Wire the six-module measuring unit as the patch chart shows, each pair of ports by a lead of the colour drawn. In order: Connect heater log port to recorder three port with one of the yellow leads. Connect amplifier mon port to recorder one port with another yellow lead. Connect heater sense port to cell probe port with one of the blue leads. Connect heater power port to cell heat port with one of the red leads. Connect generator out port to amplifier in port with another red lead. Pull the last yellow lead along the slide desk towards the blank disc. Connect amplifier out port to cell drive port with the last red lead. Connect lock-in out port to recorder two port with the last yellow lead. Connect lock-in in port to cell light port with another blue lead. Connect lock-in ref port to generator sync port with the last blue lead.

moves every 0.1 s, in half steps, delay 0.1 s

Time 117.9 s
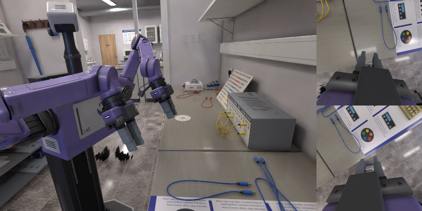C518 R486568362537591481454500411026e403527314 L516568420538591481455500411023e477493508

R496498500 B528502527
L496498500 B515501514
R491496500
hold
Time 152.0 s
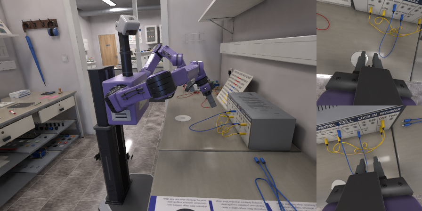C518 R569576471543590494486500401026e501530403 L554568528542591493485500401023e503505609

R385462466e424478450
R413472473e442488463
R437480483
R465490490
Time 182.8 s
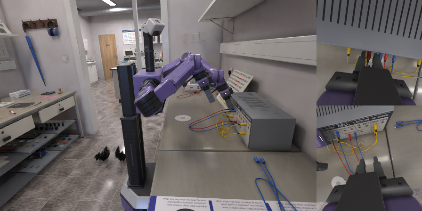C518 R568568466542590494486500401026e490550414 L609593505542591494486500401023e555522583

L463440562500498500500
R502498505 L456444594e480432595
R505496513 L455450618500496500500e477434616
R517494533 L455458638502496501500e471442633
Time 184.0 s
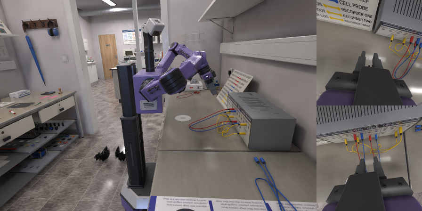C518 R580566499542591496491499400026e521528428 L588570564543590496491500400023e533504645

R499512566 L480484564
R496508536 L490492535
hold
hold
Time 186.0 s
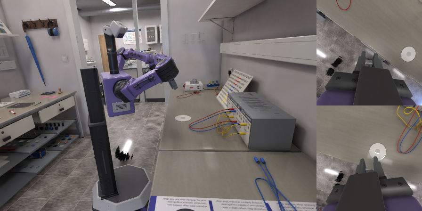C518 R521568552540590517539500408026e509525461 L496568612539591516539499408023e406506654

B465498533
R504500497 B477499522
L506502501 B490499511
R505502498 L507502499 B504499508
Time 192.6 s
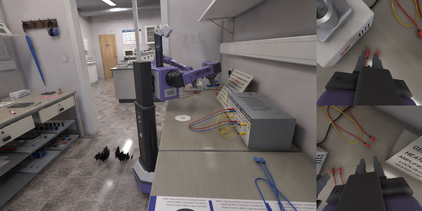C518 R632593676536591522552500415026e604540581 L596608716537591520547500412023e504525735

L502548505500496500500
L503548504e516522503
L501542503
L500534500
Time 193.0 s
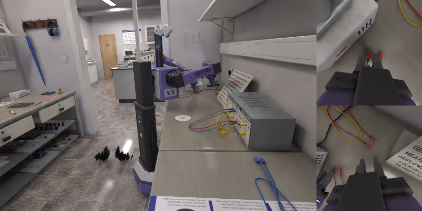C518 R632593676536591522552500415026e604540581 L597615717537591521549500413023e507527734

L498524499
L498516499
hold
L500504500500500500476
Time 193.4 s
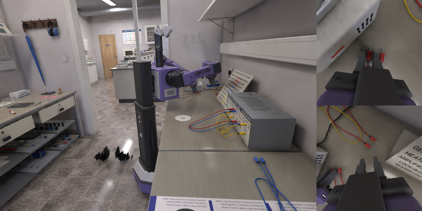C518 R632593676536591522552500415026e604540581 L597619717537591521549500413023e508529735

hold
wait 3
L500494500
L500484500
L500462500
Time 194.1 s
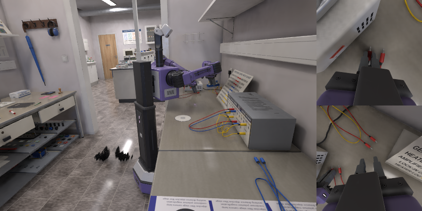C518 R632593676536591522552500415026e604540581 L597619717537591521549500413011e508529735

R499500502 L501440498
R488502510 L501414498e474470498
R475506523 L498392499e466464497
R454512549 L489376504500498500500e454462498
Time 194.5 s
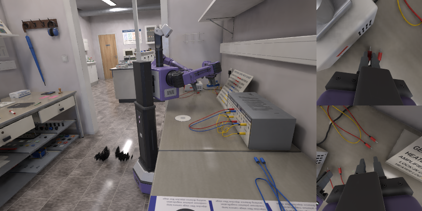C518 R632593677536591522552500415026e604540581 L597611717537591520549500413011e506526734

R434516570500502500500 L473374509500494500500e446458496
R412522593e466506592 L447388517500490500500e428466502
R398524604500504500500e455508605 L421408526499484502500e411476510
R394530606e445514609 L389432535499480502500e387494518
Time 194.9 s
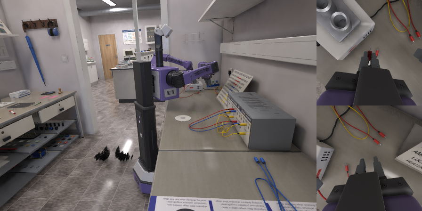C518 R623595687536591522552500414026e601540591 L593590718537590521551500414011e497519734

R402532599e441518602 L371450541499476502500e373514523
R420534581503502499500e446520583 L368466542502474501500e372530520
R441534560e457522561 L380474535501476503500e389550521
R465532534 L407482526501482503500e417560519
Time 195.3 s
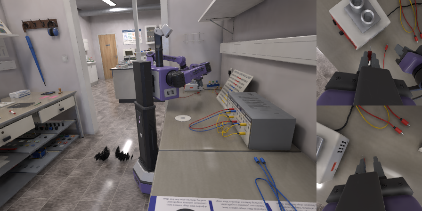C518 R604601705537591521550500413026e590544611 L571580725534590526562499422011e472522738

R486526515 L436488518501488503500e445558517
R497516505500500500500 L465496512501492503500e470538512
hold
L495500502
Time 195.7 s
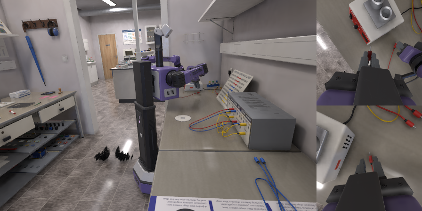C518 R602605708537591521550500413026e588546613 L561578728532591528567500426011e465530740

hold
hold
hold
R501506498
R501516498
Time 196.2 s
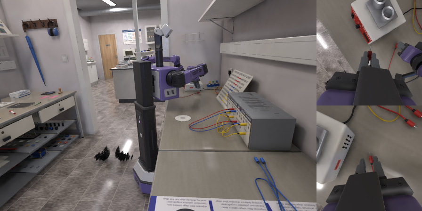C518 R602606708537591521550500413026e588546614 L560578728531591529568500427011e464530741

R502530496502502501500
R502540496
R500548496
R499548497500502500500
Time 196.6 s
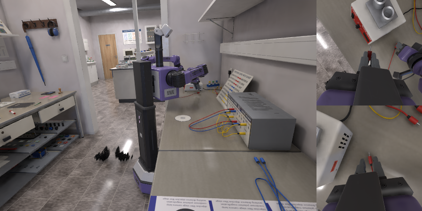C518 R602611708537591521549501413026e588547613 L560578728531591529568500427011e464530741

R498544499e498524504
R500534500e499522502
R500524500
R500516500
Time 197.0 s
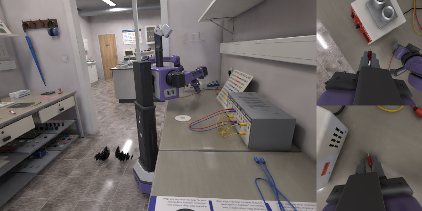C518 R602618708537591521549500413026e588551614 L560578728531591529568500427011e464530741

hold
R500504500500500500474
hold
hold
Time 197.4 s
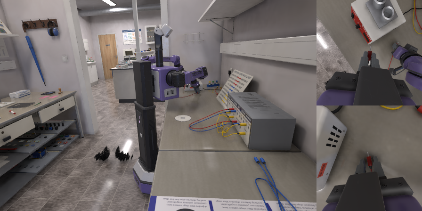C518 R602619708537591521548500413012e588552614 L560578728531591529568500427011e464530741

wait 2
R501492498
R501484498
R501466494
R501448485
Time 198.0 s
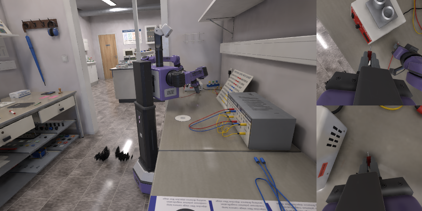C518 R602618708537591521549500413011e588552614 L560578728531591529568500427011e464530741

R501428467e524456465
R500414446e533444447
R500402422e541436426 L502498496
R501396402e542428409 L508494493500502500500
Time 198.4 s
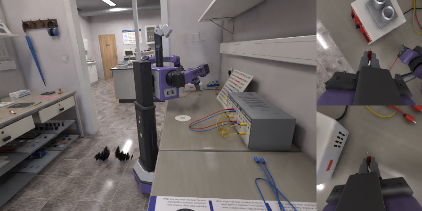C518 R602606702537590521549501413011e593542606 L560578728531591529568500427011e464530741

R500400386497502501500e540430395 L519488478500504500500
R501408376e534434385 L533480460500510500500
R502426365e529446376 L549468433500514500500
R501440356497502501500e523456367 L557460410500520500500
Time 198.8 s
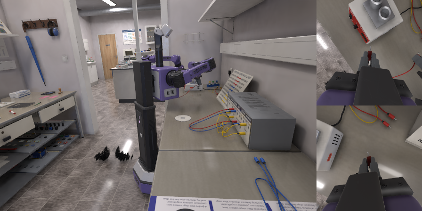C518 R602591686537590521548501412011e599533593 L563576726531591528566500425011e467527740

R500450351e516466359 L556458385498524499500
R499452348499504502500e507474354 L545464371498526499500
R500448351e494480352 L525474372499524497500
R500442355e484486356 L508484384498522499500
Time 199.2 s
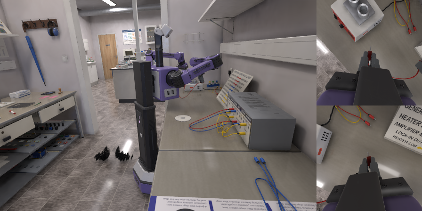C518 R602581659537590521547501412011e602526563 L573569706535591524555501417011e481512733

R500440369497502501500e475492370 L496492409498518499500
R499442388e472496388 L492496434500512500500
R499454415e474500416 L493498463500506500500
R500468442
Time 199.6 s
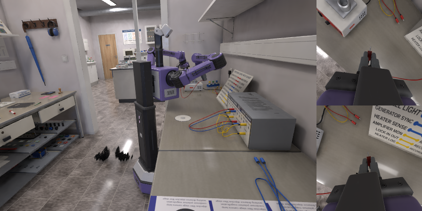C518 R602572640537590521547501411011e599525546 L573568692537591520547500412011e485509729

R501484467 L499500497
hold
R500498496
hold
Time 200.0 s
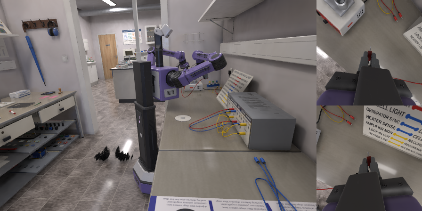C518 R602568632537591520546501411011e596526539 L572568690537591520547500412011e485508729

hold
hold
hold
B500500494
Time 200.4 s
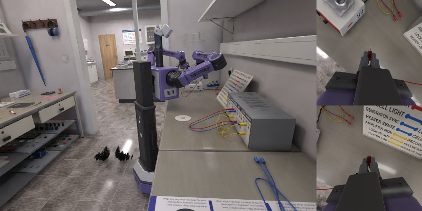C518 R602568632537591520546500411011e596525539 L572568690537591520547500412011e485508729

B500500483
B500500468
L502500496 B500500456
R500500496 B500500445
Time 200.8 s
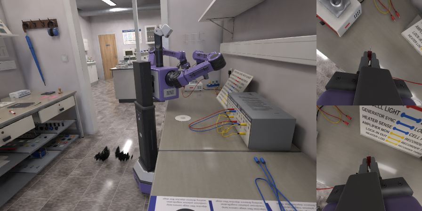C518 R603568628538591518542500409011e593525534 L575568687538591518543500410011e490508729

R500500496500502500500 L502500496500502500500 B500500435
B500500427
B500500422
B500500419
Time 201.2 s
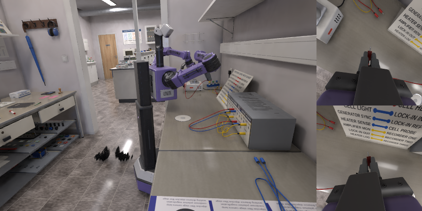C518 R604568607540591511525500403011e578525518 L587568670541591511526500403011e511508727

B500500417
B501500418
B501500421
B500500426
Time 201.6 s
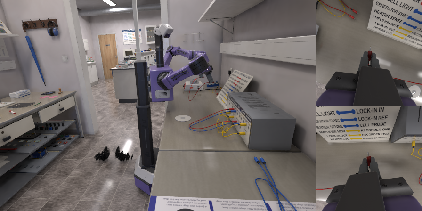C518 R599568578542591500500500400011e548525497 L599568643542591500500500400011e543508717

B500500433
B500500443
B501500454
L501500503 B500500466
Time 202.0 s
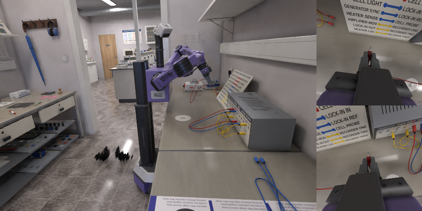C518 R592568561541591493483501401011e532525490 L603568625542591493484500401011e557508709

R501500503 B500500479
R501500503
L498498504
R501500503
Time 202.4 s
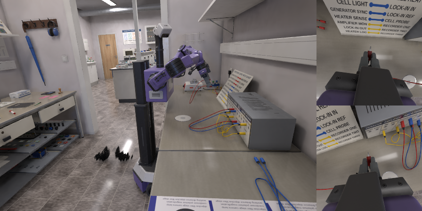C518 R589568554541591491476500403011e524525488 L604568617541591490477500403011e563508704

hold
L500500500
L500500500500498500500
hold
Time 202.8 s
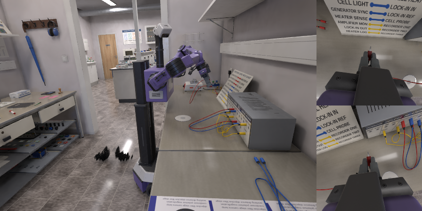C518 R589568555541591491477500403011e524525488 L604568618541591490477500403011e563508705

hold
R501500498 L499500497
R510504489 L498502486
R519510476500498500500 L497506470
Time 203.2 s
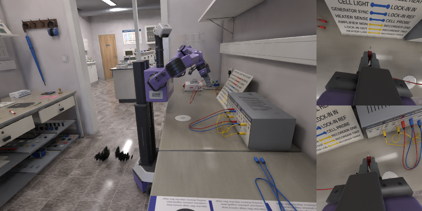C518 R589568555541591491477500403011e524525488 L604568618541591491478500402011e563508704

R536520453500496500500 L497514443500498500500
R550528429500494500500 L495522415500496500500e528470411
R556542405500492500500 L493530387500494500500e532468380
R551556391500490500500 L490534366500494500500e532474358
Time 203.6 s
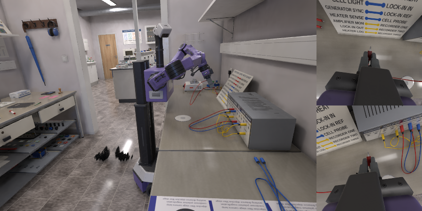C518 R595571547541591491479500402011e522531484 L603570608541591492480500402011e567503691

R537574393500490500500 L489536354498494499500e527484344
R523582407498492499500 L487536353498494499500e521496343
R513586433498494499500 L486534364498494499500e512508357
R510580456498496499500 L489530381e507516377
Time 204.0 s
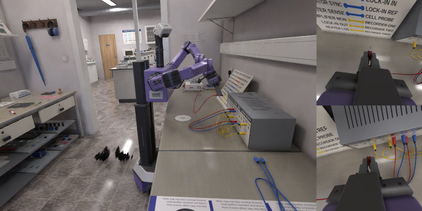C518 R602583530541591494484500401011e515542479 L602576585542591494484501401011e571501665

R513564478 L493522410498496499500e501516407
R516546490 L495514437e499514437
R518526495 L496508467
R516514499 L498502486
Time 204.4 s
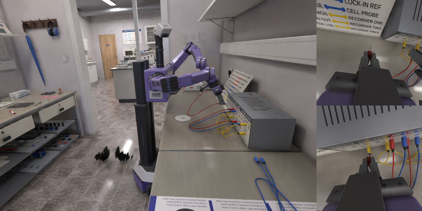C518 R604593525541591494486500401011e514545478 L601580570542591495486501401011e571503653

R514504498
R512500499
R509498500
R506498501
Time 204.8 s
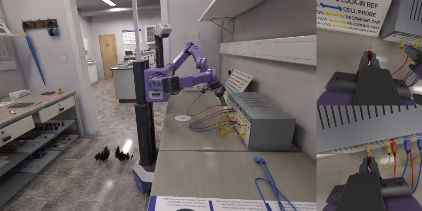C518 R606595525541591494486500401011e516546478 L601580569542591494486500401011e571504651

hold
hold
R500500500
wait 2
R504502500501498498500
R508502497
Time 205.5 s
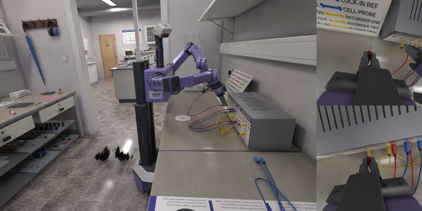C518 R607595525541591494486500401011e517546479 L601580569542591494486500401011e571504651

R512502497
R512500497
R513500500
R513500500
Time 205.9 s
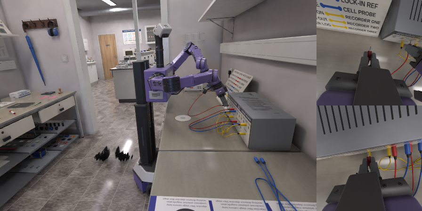C518 R609596524542591495486500401011e517546479 L601580569542591494486500401011e571504651

R512500499
R512500499
R510500498
hold
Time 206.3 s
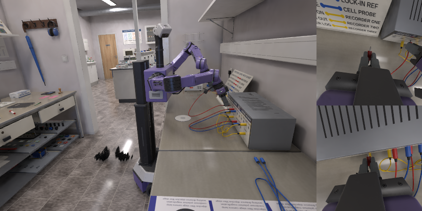C518 R610595524542591495487500401011e519545479 L600580569542591494486500401011e571504651

hold
hold
R510500498
R515500496
R521500497
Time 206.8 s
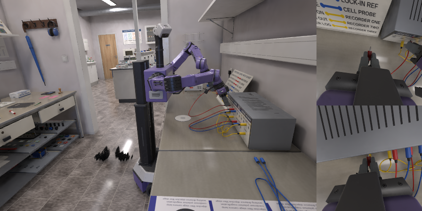C518 R611595524542591495486500401011e519545480 L600580569542591494486500401011e571504651

R524500496
R527502495
R524502496
R522500495
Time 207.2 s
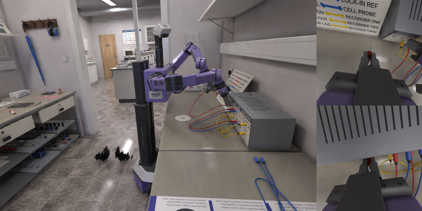C518 R613595524540591495486500401011e521545480 L600580569542590494486501401011e571504651

hold
R521500497
L508504502
R514500498
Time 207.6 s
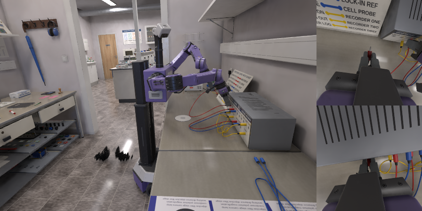C518 R613596524539592495486500401011e522545481 L600580569542590494486501401011e571504651

R507500499
R503500499e489508495 L507504499
R498500499e489508495
R497500501e493508496
